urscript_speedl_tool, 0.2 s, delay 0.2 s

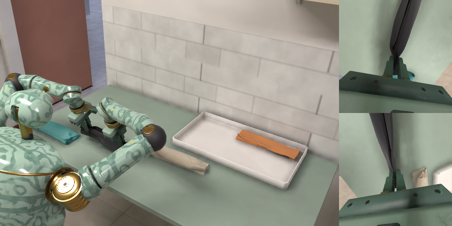R -190 877 1253, 18 95 25, 54 -31 78, 7. L -359 876 1365, 17 95 27, -52 32 -79, 12. Base. Camera 972, 1 50 87, 100 -2 0

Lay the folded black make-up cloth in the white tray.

speedl(in_tool([0.000, 0.088, -0.046, -0.16, -0.03, -0.02]), a=5) # right
rq_move(245) # right
speedl(in_tool([0.000, -0.091, -0.046, 0.13, 0.03, 0.03]), a=5) # left
rq_move(236) # left
set_base([0.000, 0.000, 0.00])
